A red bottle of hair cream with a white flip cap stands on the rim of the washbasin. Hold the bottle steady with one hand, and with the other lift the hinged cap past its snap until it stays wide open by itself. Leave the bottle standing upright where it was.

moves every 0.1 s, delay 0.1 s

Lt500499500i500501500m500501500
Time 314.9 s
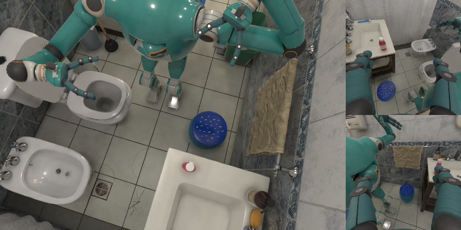C575 R431670328598521499499501400126t500425646i512574647m488574647e365712379 L538646341444553436422492562126t500575645i512426647m488426647e618671359

R505500495500501500500 L501499494501498502500t500491500i500509500m500509500
R512501488501503501500 L502498484503494504500t500488500i500512500m500512500
R521504479502505502500 L502498473506490507500t500489500i500511500m500511500
R528506473502506503500 L502498464507488510500t500491500i500511500m500511500
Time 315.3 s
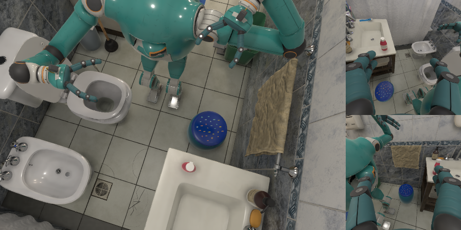C575 R435670324598522497496503400126t500425646i512574647m488574647e366711377 L539646337446553435419487557113t500566646i512436647m488436647e618671359

R533508470501508504500 L502500457508486511500t500493500i500511500m500511500
R536511468501509504500 L501503453509484512500t500494500i500511500m500511500
R536513467501508505500 L499506452509484512500t500494500i500511500m500511500
R537516467500508505500 L498510451509484512500t500494500i500509500m500509500
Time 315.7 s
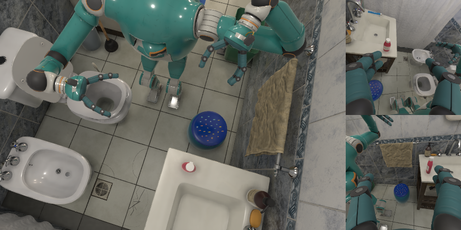C575 R449674311595527487485504401126t500425646i512574647m488574647e371710369 L539647317452554431413466535092t500557646i512448647m488448647e619671360

R537518468499508506500 L497514452508484512500t500493500i500504500m500504500e500492502
R536520468499508506500 L495518454508484512500t500492500i500504500m500504500e500489502
R534520468498508506500 L493521456509484513500t500499500i500501500m500501500
R533521467498508507500 L492524457509484513500t500497500i500507500m500507500
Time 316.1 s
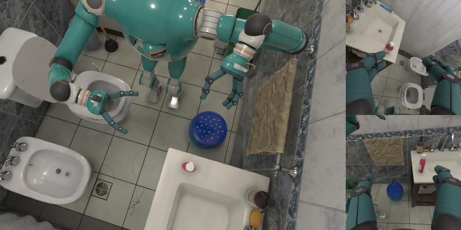C575 R467683295590536475473501404126t500425646i512574647m488574647e381707358 L537655294460556428416446505077t500549646i512455647m488455647e618665360

R533523466497507507500 L492528460509483512500i500501500m500501500
R533524466496506507500 L491531462509483513500t500495500
R532524467495506508500 L490533466510483513500t500493499i500504499m500504499
R531524466494506508500 L489535469510483514500t500487499i500509499m500509499
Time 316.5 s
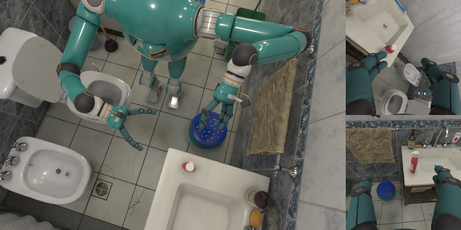C575 R482694280583544465465492407126t500425646i512574647m488574647e391705350 L534668277467560427430433476071t500546646i512457647m488457647e615658355

R531524466493505508500 L489536473510482514500t500499500i500501500m500501500
R531524466492505508500 L489537476511481514500t500503500i500496500m500496500
R530522467492505508500 L490537481511482514500
R526520470492504508500 L491534486510483513500i500496500m500496500
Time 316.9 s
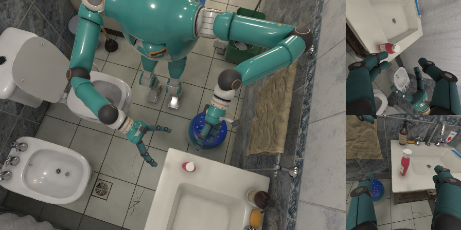C575 R495704265574549455460478411126t500425646i512574647m488574647e405702344 L529684267474565429455426449069t500544646i512458646m488458646e608649348

R522516475492503506500e528498492 L492528490508486511500
R517513480494502505500e524500495 L494521493506489508500
R512509486496501503500e517498496 L496514495505492506500
R508505491497501502500 L497509497503495504500
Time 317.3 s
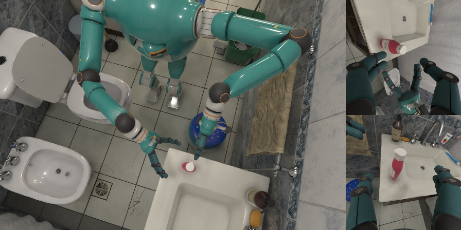C575 R503709256569550448460467414126t500425646i512574647m488574647e415701341 L527694263477569431475428436071t500545645i512457646m488457646e603644343

R504502495498501501500 L498505499502497502500
R502501498 L499502500
hold
L500501500500500501500
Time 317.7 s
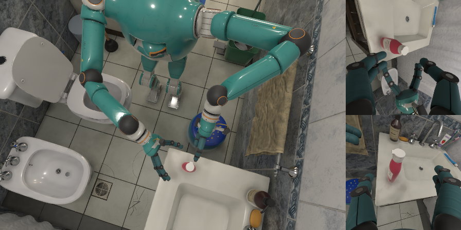C575 R504710255568550447460465415126t500425646i512574647m488574647e417701341 L526695263478570432478428434071t500545645i512457646m488457646e602643343

hold
L500500500
Rt500501500i500499500m500499500 Lt500499500i500501500m500501500
R503503499t500509500i500491500m500491500 Lt500495500i500505500m500505500
R508508499t500512500i500488500m500488500
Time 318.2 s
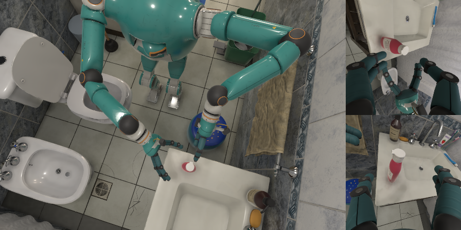C575 R504711255568550447460465415126t500427646i512571647m488571647e417701341 L526696263478570432479428434069t500544645i512457647m488457647e602643343

R514513499499500501500t500511500i500489500m500489500 Lt500495500i500505500m500505500
R519517497t500508499i500490499m500490499 Lt500495500i500505500m500505500
R521517495t500507500i500489500m500489500 L500501499t500495500i500505500m500505500
R521516493t500506500i500489500m500489500 L499502498i500503500m500503500
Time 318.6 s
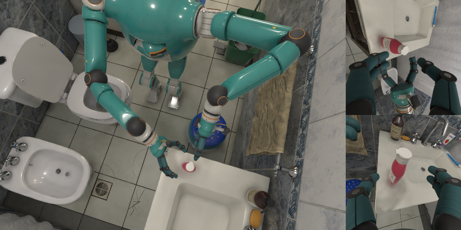C575 R511716254568550447460464416102t500439646i512558647m488558647e421702340 L526696263478570432479428434059t500539645i512463647m488463647e602643343

R519514492t500506500i500488500m500488500 L498504496t500490498i500507499m500507499
R516510492t500507500i500489500m500489500 L497506494t500497500i500502500m500502500
R511506493t500507500i500489500m500489500 L496507493t500501500i500501500m500501500
R506504495t500508500i500488500m500488500 L496508493500499499500t500504501i500498501m500498501e492498492
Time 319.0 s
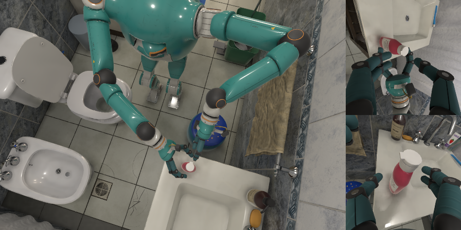C575 R519722250568550446460464416079t500448646i512544647m488544647e433700340 L525698260478570432479428434048t500533645i512467646m488467646e600642341

R503502497t500509500i500488500m500488500 L495509492
Rt500509500i500488500m500488500 L496508491i500499500m500499500
R501499500t500509500i500488500m500488500 L496507491
Rt500509500i500488500m500488500 L496508492
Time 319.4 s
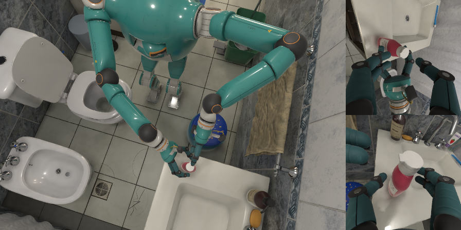C575 R520722249568550446460464416056t500458646i512530647m488530647e434699340 L523701256479570432478428434052t500535645i512466647m488466647e596641337

Rt500512500i500494500m500494500 L495507492
Rt500512500i500494500m500494500 L495506492
Rt500512500i500499500m500496500 L497506493
Rt500506500i500498500m500499500 L498505494
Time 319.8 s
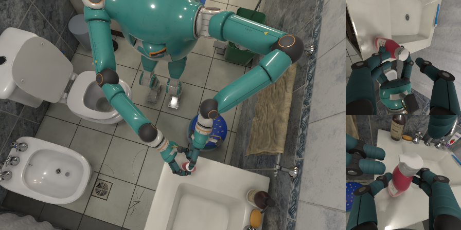C575 R520722249568550446460464416038t500469646i512524647m488523647e434699340 L521704253479570432478428434052t500535645i512466647m488466647e592640334

R500502500t500508497i500491497m500492497 L498503495
R500505500t500516494i500483494m500485494 L498502497
R500507500t500521492i500480493m500481493 L499502498
R500508500 L499501498
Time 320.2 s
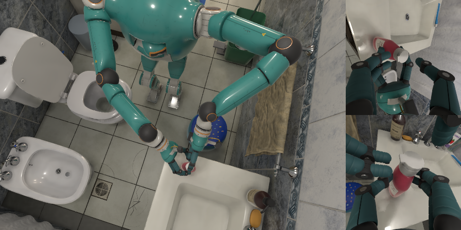C575 R520722249568549446460464416035t500471645i512523646m488522646e435699340 L520705252479570431478428434052t500535645i512466647m488466647e590639333

R500509500t500521493i500480494m500482494
R499509500
R499509500m500481494 L500501499
hold
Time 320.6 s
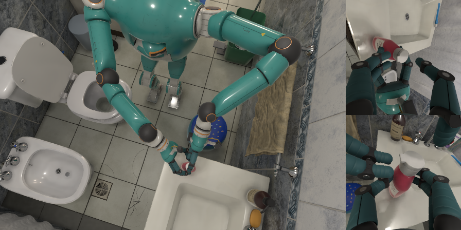C575 R520723249569549446460464416034t500472645i512524647m488522646e435700340 L520706251479570431478428434052t500535645i512466647m488466647e590639333

hold
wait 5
L500498494500499500500
L499497489500499501500
L498498489500499501500
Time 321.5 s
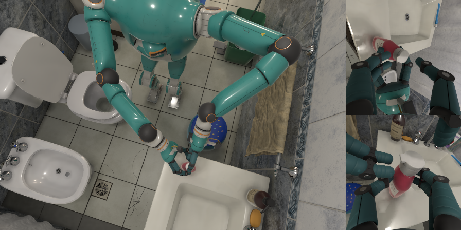C575 R520723249569549446459464416034t500472645i512524647m488522646e435700340 L520705251479570431479428434052t500535645i512466647m488466647e589639332

L499500491
L499499494500499500500
Ri500478493 L500498496
L500497497
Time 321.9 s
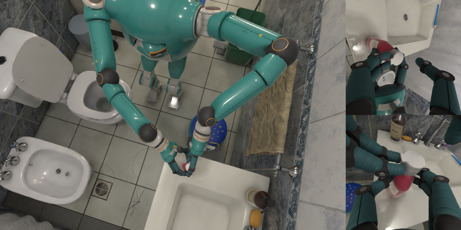C575 R520723249569549446459464416034t500472645i512524647m488522646e435700340 L519705247479570431480428433054t500535645i512464647m488465647e587638331

L500496497
L499495497i500503500m500503500
L499494496i500504500m500504500
L499494496i500505500m500505500
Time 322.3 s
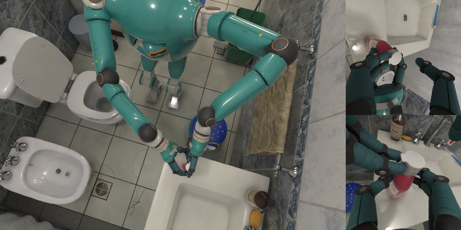C575 R520723249568549446459464416034t500472645i512524647m488523646e435700340 L519703247480570431480428433056t500535646i512462647m488462647e587638331

L499493495m500507499
L499491495i500508499m500508499
L498489494i500509499m500509499
L497487491i500511499m500511499
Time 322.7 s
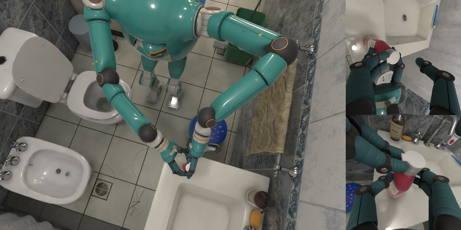C575 R520723249569549446459464416034t500472644i512524647m488523647e435700340 L519702246480570432480429433058t500535646i512460647m488460647e586637331

L496487488i500511498m500512498
L496493485m500505499
L496496484i500500499m500498500
L496499485i500496501m500496501
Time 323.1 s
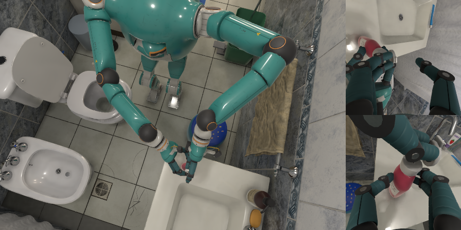C575 R520723249569549446460464416034t500473644i512524647m488523647e435700340 L518697241480569431480428433048t500535646i512470646m488470646e583636330

L497502486i500495501m500496501
L498504488
Rt500518495i500477492m500479493 L498504491
L498503494
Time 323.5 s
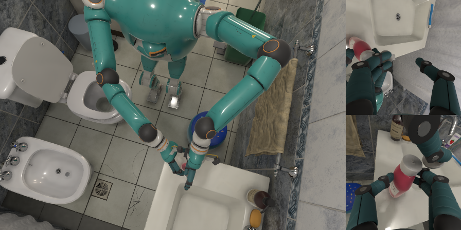C575 R520723249569549446460464416034t500473644i512524647m488523647e435700340 L516697235479569431480428433052t500535646i512466646m488466647e578636327

hold
R500508500 L501498500
R500507500 L502493505
R500506500 L504487511
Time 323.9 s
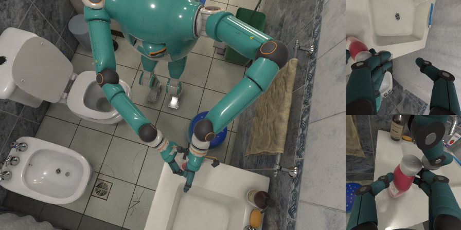C575 R520723249569549446460464416034t500472645i512524647m488522647e435700340 L516697235479569431480428433052t500535646i512466646m488466647e579635327

R500505500 L506482517e519500512
R500504500 L507481523
R500503500 L508482526
Rt500521493i500479492m500481493 L507486523
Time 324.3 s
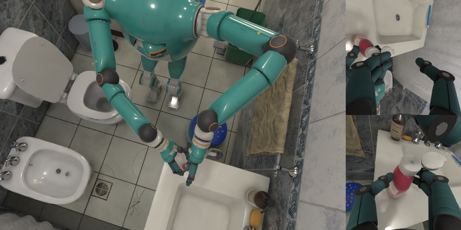C575 R520722249568549446460464416034t500471645i512523647m488522647e435699340 L518690242479569431481428434052t500535646i512466646m488466647e585635331

R500503500 L505490518
L503495511
L502498505
hold
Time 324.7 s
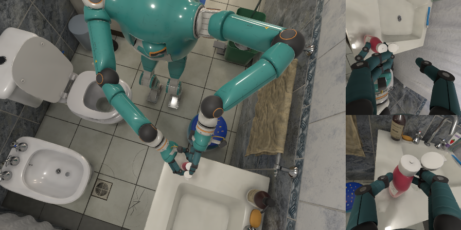C575 R520722249568550446460464416034t500471645i512522647m488521646e435699340 L520685250479569431481428434052t500535646i512466646m488466647e592636337

L500501500
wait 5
L500501500
hold
hold
hold
R500502500t500511497i500490497m500491497 L501500501
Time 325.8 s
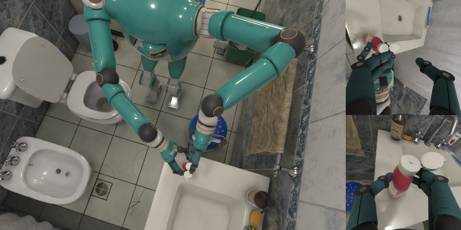C575 R520722249568550446460464416034t500471645i512522646m488521646e435699340 L520686251480569431481428433052t500535646i512466646m488466647e592636337

R500500500t500499500i500499500m500499500 L501498504
R498500500t500499500i500502500m500501500 L502496507
R496500502t500498500i500503500m500503500 L502495510500501500500
R491500504t500497500i500504500m500504500 L503494512
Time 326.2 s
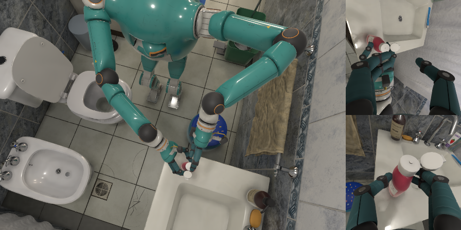C575 R519722249568550446460464416038t500468645i512524647m488522647e434699340 L521685253479569431481428433052t500535646i512466646m488466647e593636338

R485498506t500492500i500511500m500512500 L503493513
R478495509t500484500i500518500m500520500e474512504 L503493514
R473493512t500485500i500519500m500520500 L502493515
R469488513t500492500 L503493515
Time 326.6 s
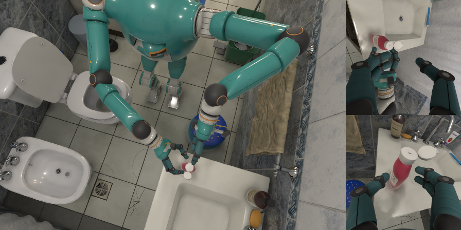C575 R510720253568550446460464416067t500455646i512539647m488539647e423704341 L523681260479569431480428434052t500535646i512466646m488466647e598639341

R470484513 L503493513
R473483512 L503494512
R478482510i500501500 L503494511
R483484507 L503496509
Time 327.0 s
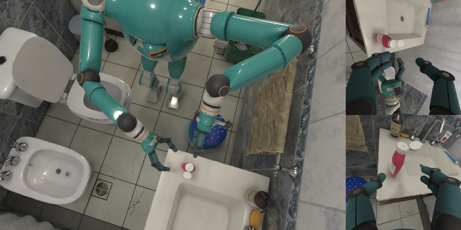C575 R499714258568550446460464416076t500453645i512546647m488546647e412705343 L524679265479569431480428433052t500535646i512466646m488466647e601640343

R488486505 L502497506
R493491503 L501498504
R497495501 L500499503
hold
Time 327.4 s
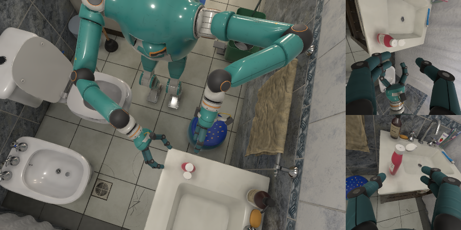C575 R495709260568550446460464416076t500453645i512546647m488546647e406703343 L525677267479569431480428433052t500535646i512466646m488466647e602642345

L500500500
R500500500
hold
hold
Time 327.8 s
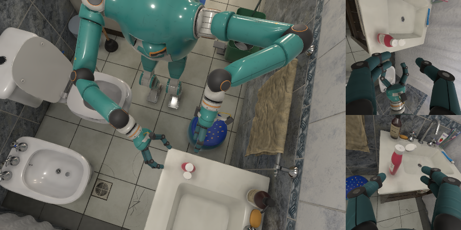C575 R495708260568550446460464416076t500453645i512546647m488546647e406703343 L525677267479569431480428433052t500535646i512466646m488466647e602642345

hold
hold
hold
hold
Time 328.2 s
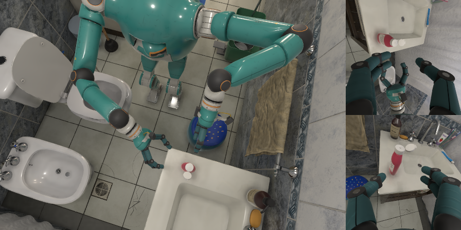C575 R495708260568550446460464416076t500453645i512546647m488546647e406703343 L525677267479569431480428433052t500535646i512466646m488466647e602642345

done
